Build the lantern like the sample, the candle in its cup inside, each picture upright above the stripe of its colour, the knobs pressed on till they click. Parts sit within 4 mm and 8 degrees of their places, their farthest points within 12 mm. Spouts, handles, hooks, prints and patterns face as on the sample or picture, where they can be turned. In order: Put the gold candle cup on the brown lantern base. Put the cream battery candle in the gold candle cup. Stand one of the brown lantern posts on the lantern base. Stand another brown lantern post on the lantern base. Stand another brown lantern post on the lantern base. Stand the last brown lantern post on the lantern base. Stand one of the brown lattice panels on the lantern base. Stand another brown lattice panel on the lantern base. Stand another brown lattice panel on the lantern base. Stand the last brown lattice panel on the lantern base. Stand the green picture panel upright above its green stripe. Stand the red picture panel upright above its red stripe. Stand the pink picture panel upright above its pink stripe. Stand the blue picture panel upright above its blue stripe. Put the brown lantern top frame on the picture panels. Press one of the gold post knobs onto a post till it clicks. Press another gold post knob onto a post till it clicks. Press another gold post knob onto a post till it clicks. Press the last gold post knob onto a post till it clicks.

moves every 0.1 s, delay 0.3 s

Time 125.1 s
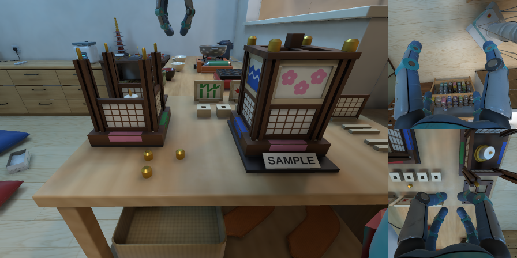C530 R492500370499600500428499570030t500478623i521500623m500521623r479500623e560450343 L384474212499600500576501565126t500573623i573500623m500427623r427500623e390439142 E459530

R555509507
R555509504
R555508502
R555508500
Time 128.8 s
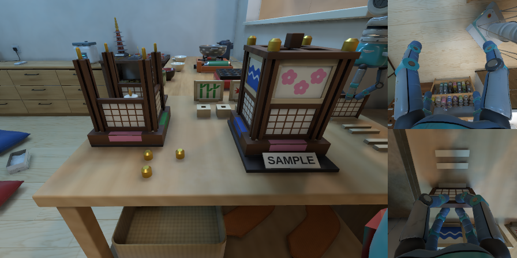C530 R606538366499600500429499570019t500484623i516500623m500516623r484500623e621445305 L384474212499600500576501565126t500573623i573500623m500427623r427500623e389439142 E459530

R500498500t500517489i473500482m500475483r526500482
R500493500t500518487i472500480m500474481r527500480
R500486500t500517489i473500481m500475482r526500481
R500475500i474500482m500476483r525500482
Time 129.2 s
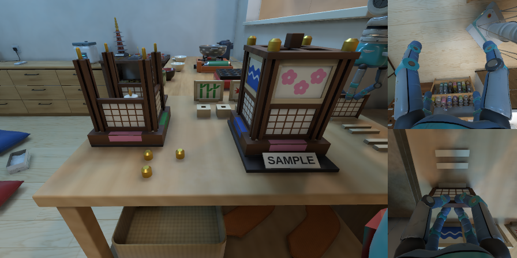C530 R606538366499600500429499570014t500486623i514500623m500513623r487500623e621445305 L384474212499600500576501565126t500573623i573500623m500427623r427500623e389439142 E459530

R499465500500499500500t500516490
R492458500500495500500
R483454501500490500500
R470460504500486500500
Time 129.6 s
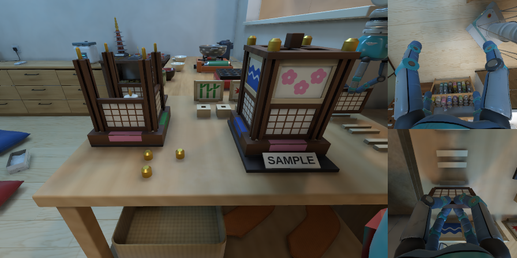C530 R606532366499600500429499570011t500487621i512500622m500512622r489500622e622444303 L384474212499600500576501565126t500573623i573500623m500427623r427500623e389439142 E459530

R458470505500484500500
R451479506500484500500
R449484506500486500500
R447486506500487500500
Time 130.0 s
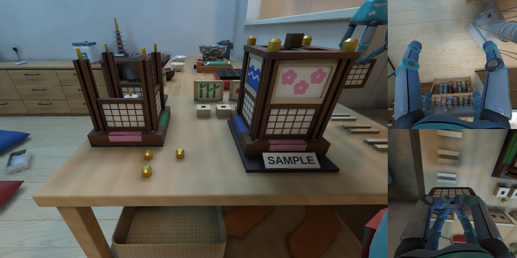C530 R599514366499600500420499560011t500487621i512500622m500512622r489500622e623442300 L384474212499600500576501565126t500573623i573500623m500427623r427500623e389439142 E459530

R447487506500487500500
R447487506500487500500
R447487505500487500500
R447487504500487501500
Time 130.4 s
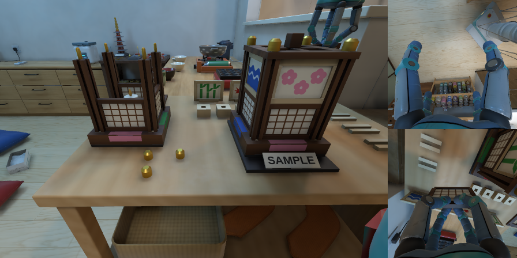C530 R577506369499600500409499540011t500487621i512500622m500512622r489500622e619444309 L384474212499600500576501565126t500573623i573500623m500427623r427500623e389439142 E459530

R447487503500487501500e470503529
R447487501500487500500e467501527
R447486499500486500500e464499525
R447487497500486500500e463501523
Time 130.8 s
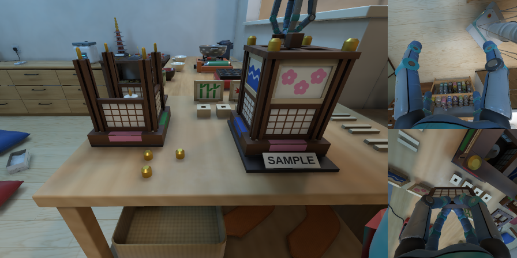C530 R553501371499600500402499521011t500487621i512500622m500512622r489500622e609447322 L384474212499600500576501565126t500573623i573500623m500427623r427500623e389439142 E459530

R447486495500487500500
R447487493500487501500
R447486491500486501500
R448486489500487500500
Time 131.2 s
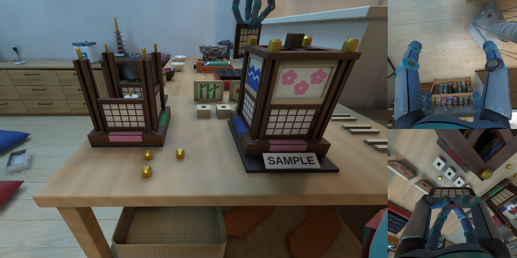C530 R530496370499600500400499500011t500487621i512500622m500512622r489500622e593448333 L384474212499600500576501565126t500573623i573500623m500427623r427500623e390439142 E459530

R449487488501487500500
R449487486501487500500e455494505
R450487484500487501500e454493502
R450486483500487501500e454494499
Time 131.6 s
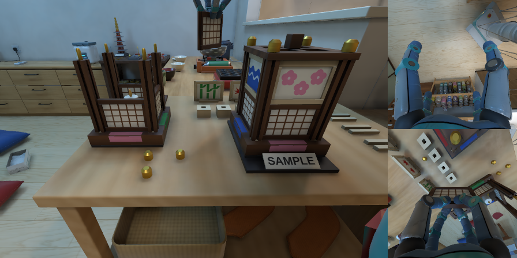C530 R506490366499600499402499480011t500487621i512500622m500512622r489500622e574448340 L384474212499600500576501565126t500573623i573500623m500427623r427500623e390439142 E459530

R450486483500487500500
R450486483500487500500i474499482m501476484r525499482
R449487482500486500500
R450490483501485501500i474499482m501476484r525499482
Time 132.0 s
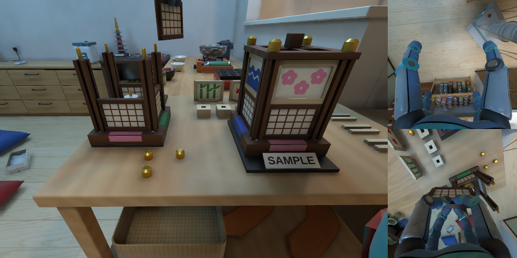C530 R484485360499600499408499461011t500487621i512500622m500512622r489500622e554445342 L384474212499600500576501565126t500573623i573500623m500427623r427500623e389439142 E459530

R452494483501484501500i474499482m501476484r525499482
R460504485500485500500i474499482m501476484r525499482
R469512489500488500500i474499482m501476484r525499482
R483515494500493500500i474499482m501476484r525499482
